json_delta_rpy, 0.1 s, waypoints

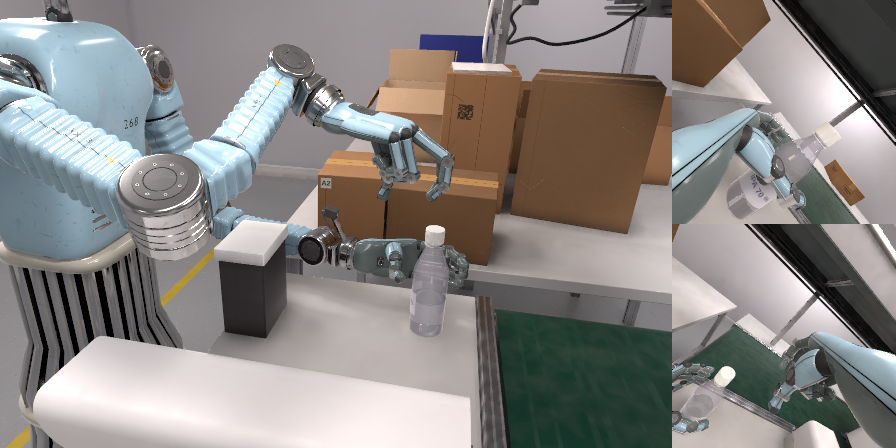R 605 -12 291, 16 -5 -99, 98 -12 17, 58, tips 16 52 128, 25 127 127, 7 127 127, -9 63 71, -21 60 63. L 652 73 113, 48 -88 0, -88 -48 0, 105, tips 16 -29 126, 25 -150 127, 7 -150 127, -11 -150 123, -28 -153 105. Camera 658 -730 542, -20 90 -40, 97 23 2

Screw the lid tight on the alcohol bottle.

{"right": {"position": {"x": -4.7, "y": -9.8, "z": 5.6}, "rotation": {"roll": -0.1, "pitch": 0.7, "yaw": 2.0}, "thumb": {"thumb_x": 0.0, "thumb_y": -1.3, "thumb_z": -0.3}, "index": {"index_x": 0.0, "index_y": 0.2, "index_z": 0.0}, "middle": {"middle_x": 0.0, "middle_y": 0.2, "middle_z": 0.0}, "ring": {"ring_x": -0.1, "ring_y": 0.0, "ring_z": -0.6}, "little": {"little_x": 0.4, "little_y": 0.3, "little_z": -0.6}}, "left": {"position": {"x": -19.1, "y": 35.9, "z": 15.7}, "rotation": {"roll": 0.6, "pitch": 0.0, "yaw": -0.1}, "thumb": {"thumb_x": 0.2, "thumb_y": 0.1, "thumb_z": -0.2}, "index": {"index_x": 0.0, "index_y": -0.9, "index_z": 0.2}, "middle": {"middle_x": -0.1, "middle_y": 0.4, "middle_z": -0.4}, "ring": {"ring_x": 0.1, "ring_y": -0.2, "ring_z": -0.1}, "little": {"little_x": 0.0, "little_y": 0.2, "little_z": 0.0}}}
